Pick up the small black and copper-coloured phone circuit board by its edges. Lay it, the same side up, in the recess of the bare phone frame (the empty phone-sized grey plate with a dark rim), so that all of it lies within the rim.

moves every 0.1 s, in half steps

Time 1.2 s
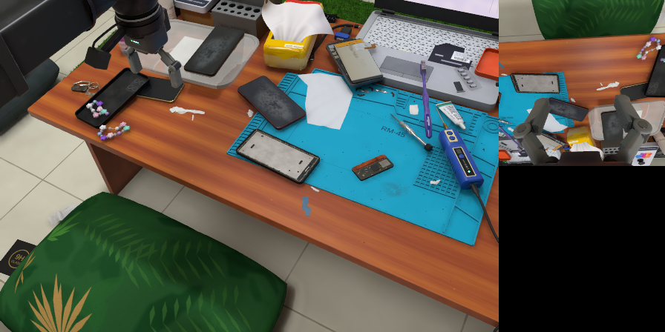C550 R452626407500600500414500552070e439577385

R500500500500500500474
R519500500501504497500
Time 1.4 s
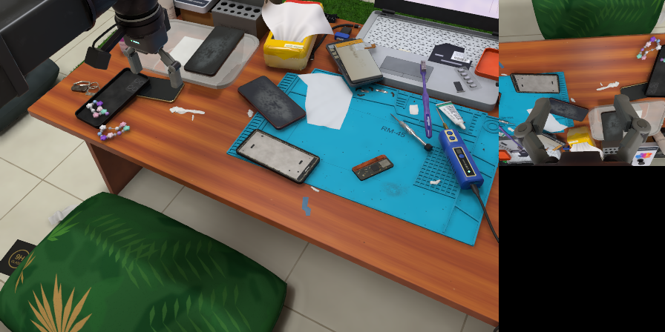C550 R453626407500600500414500552066e439577385

R548500498504510494500
R577500496509516490500
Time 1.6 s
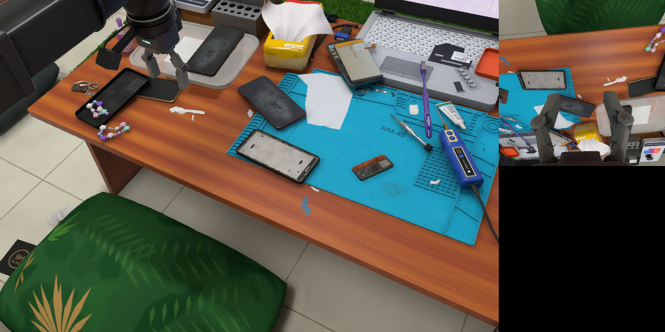C550 R459626406503600502417501556045e443577385

R597498493510518488500
R607498491512520487500
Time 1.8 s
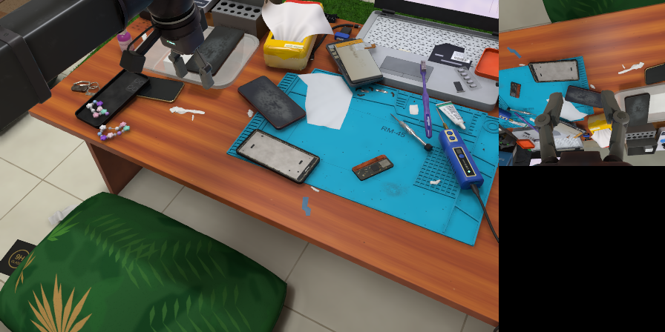C550 R470626406508600506421502562044e450577383

R611496490512522487500
R610494488512522487500
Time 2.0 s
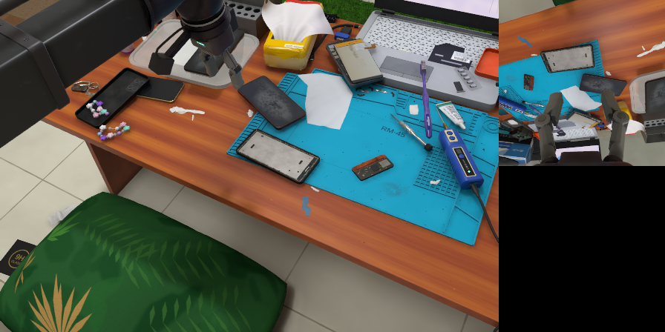C550 R483625405513599510427502568044e459577381

R610494488512522485500
R610494488512522485500
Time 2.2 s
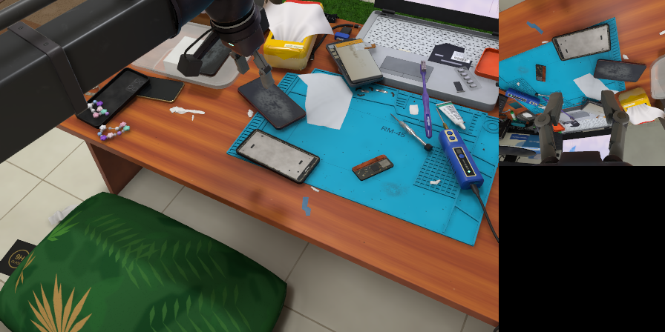C550 R495625403519597513433503574044e467577379

R612492486512522485500
R613490483512522485500
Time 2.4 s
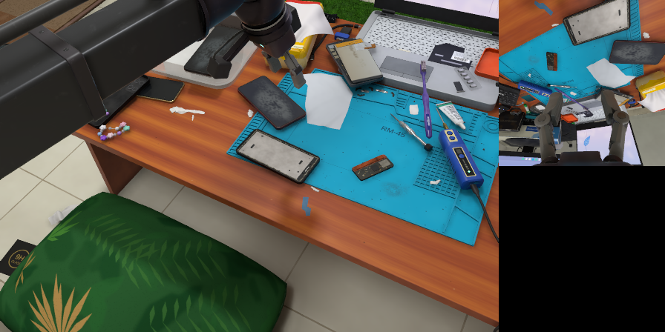C550 R507624402525596516439503580044e475577377

R613490483512522485500
R607490483510520488500
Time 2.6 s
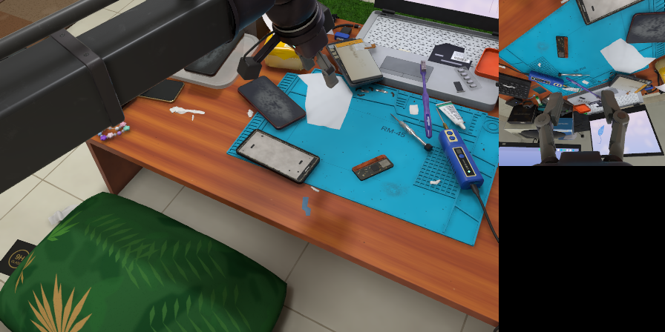C550 R519623400531593518446502584044e484577375

R596490485509518488500
R580490486509516488500
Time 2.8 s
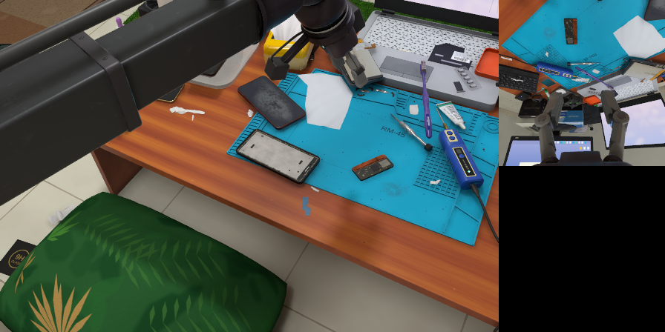C550 R529622399536592519452501588044e492577373

R562492489507514491500
R540494492504508494500
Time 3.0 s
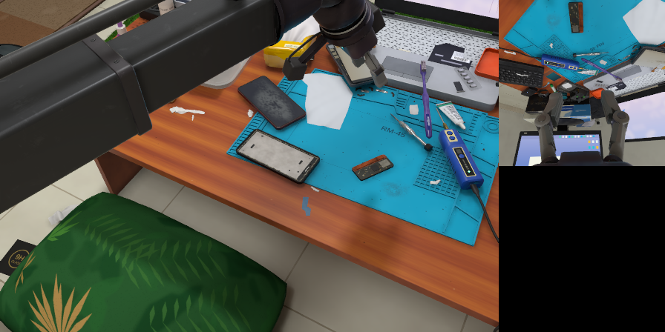C550 R535621397539590519456500590044e496577372

hold
hold
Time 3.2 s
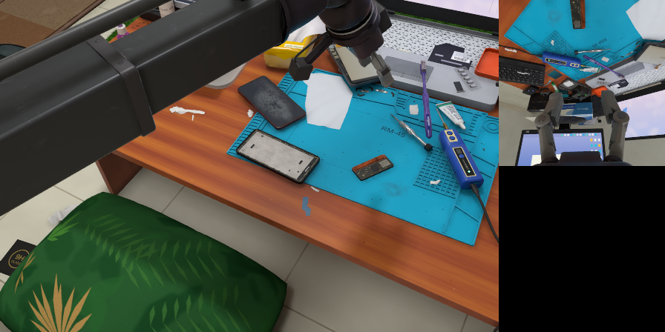C550 R536621397540590519456500590044e498577372

R498500501
R500500500
hold
R500506500e500506500
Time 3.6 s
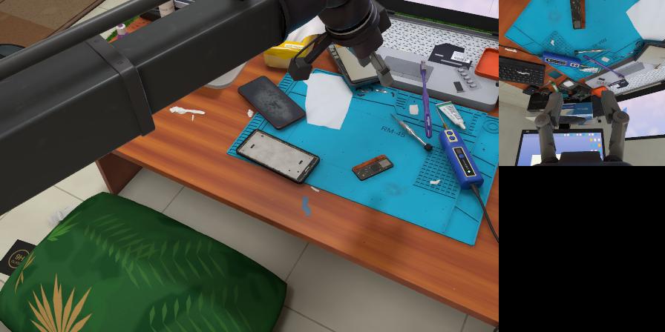C550 R536621397540590519456500590044e498577372

R500518500e500518500
R500530500e500530500
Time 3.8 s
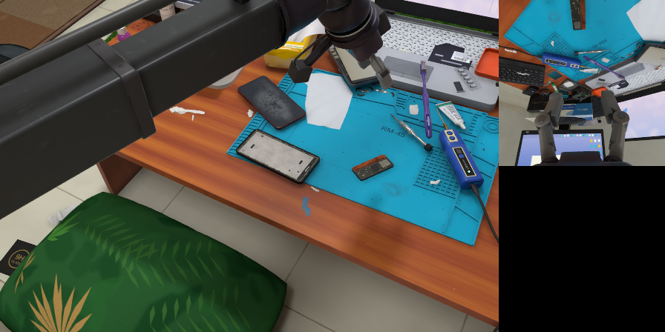C550 R536623397540590519456500590044e498579372

R500540500e501538502
R500550500e503544501
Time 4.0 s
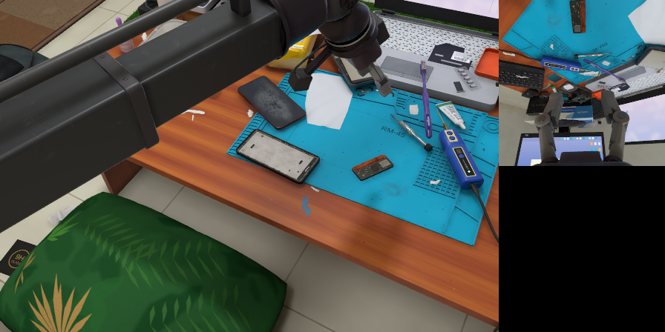C550 R536627397540590519456500590044e498583372

R500558500e506544504
R500556500e505544502
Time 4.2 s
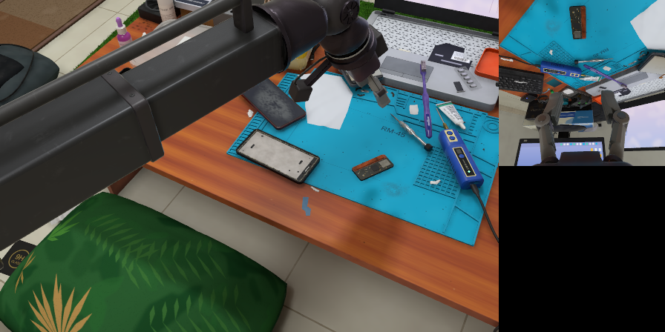C550 R536632397539590519456500590044e498588372

R500556500e503544501
R500554500e501544502
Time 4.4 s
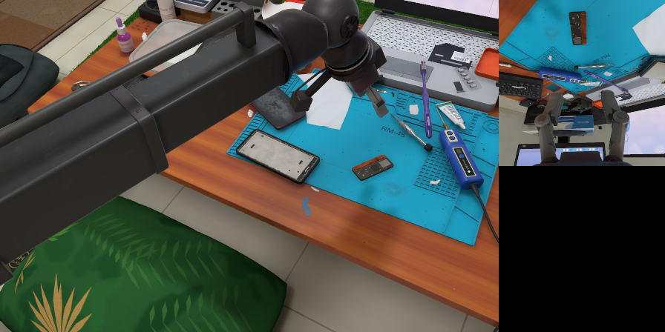C550 R536637397538590519456500590044e498593372

R500552500e500544500
R500556500e501544502
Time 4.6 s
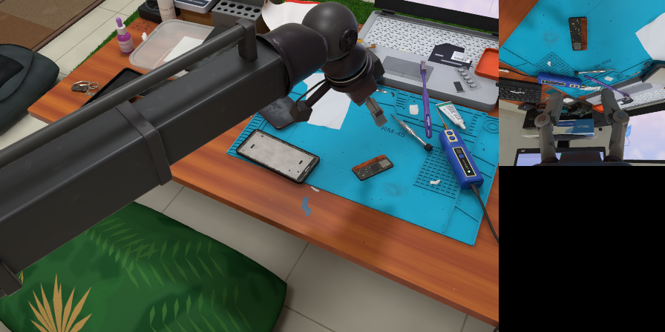C550 R536642397538590519456500590044e498598372

R500554500e501544502
R500556500e503544501
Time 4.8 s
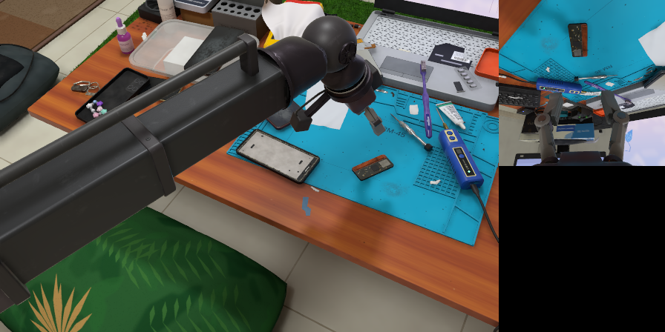C550 R536647397538590519456500590044e498603372

R500552500e500544500
R500556500e501544502
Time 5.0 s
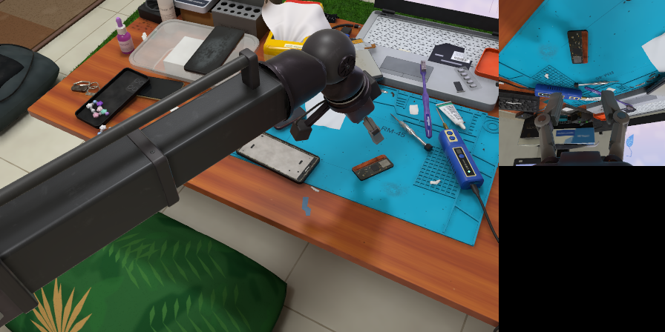C550 R536652397538590519456500590044e498608372

R500554500e501544502
R500554500e501544502
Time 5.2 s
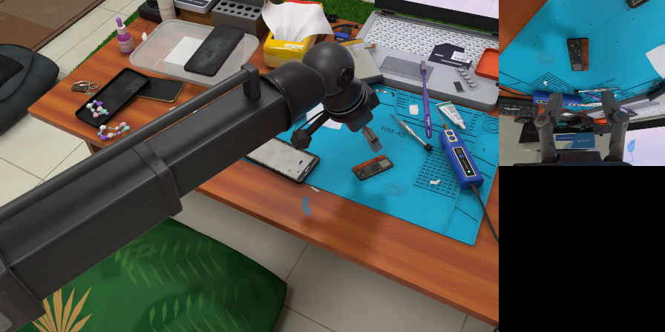C550 R536657397538590519456500590044e498613372

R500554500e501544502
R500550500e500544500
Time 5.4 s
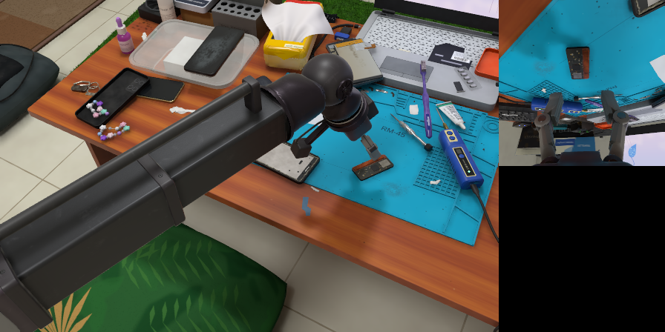C550 R536662397538590519456500590044e498618372

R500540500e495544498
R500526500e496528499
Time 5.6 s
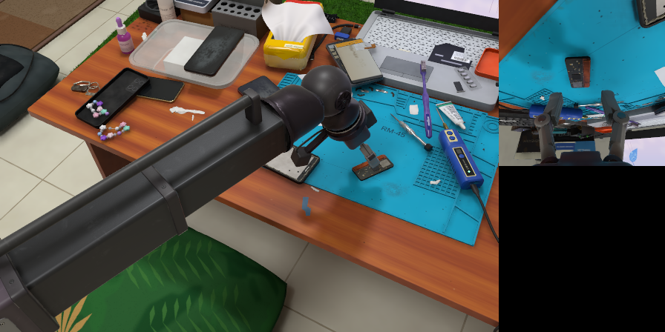C550 R536667397539590519456500590044e498623372

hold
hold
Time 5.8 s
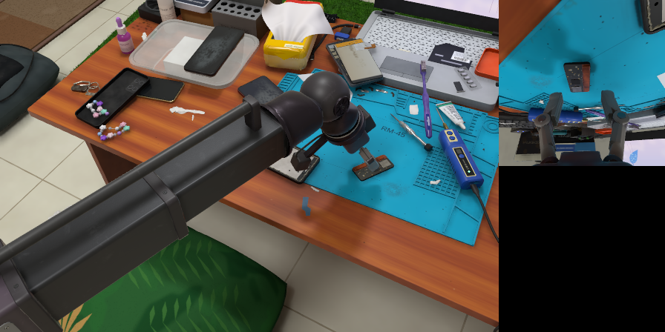C550 R536668397540590519456500590044e498624372

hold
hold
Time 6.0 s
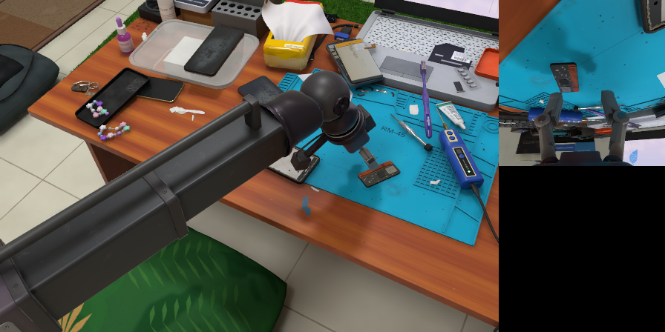C550 R536668397540590519456500590044e498624372

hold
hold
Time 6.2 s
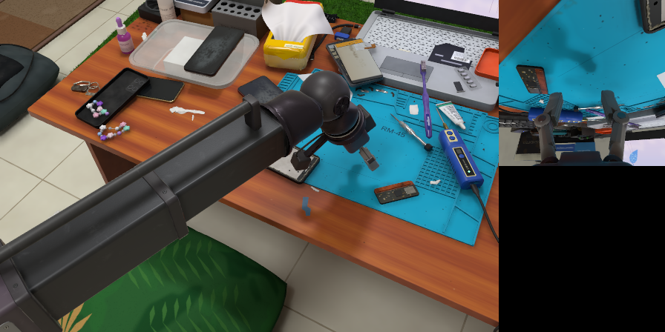C550 R536668397540590519456500590044e498624372

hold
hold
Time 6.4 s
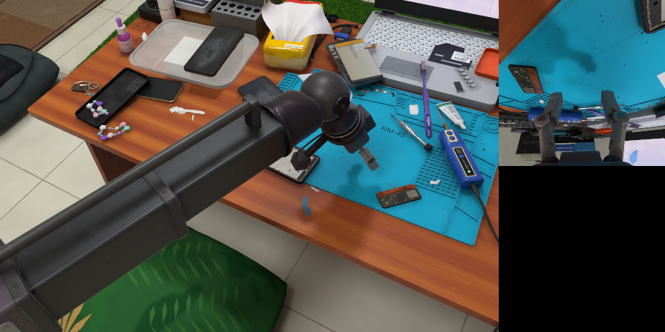C550 R536668397540590519456500590044e498624372

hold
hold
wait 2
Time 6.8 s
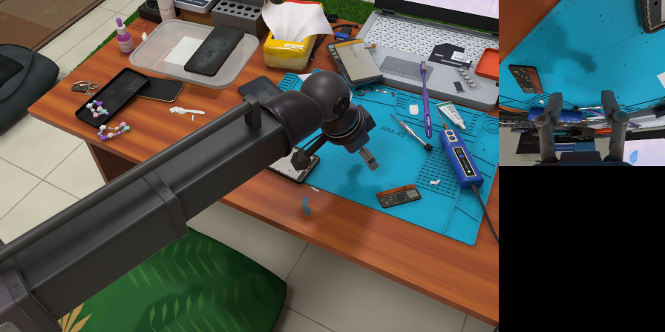C550 R536668397540590519456500590044e498624372

hold
hold
R515500488500506500500
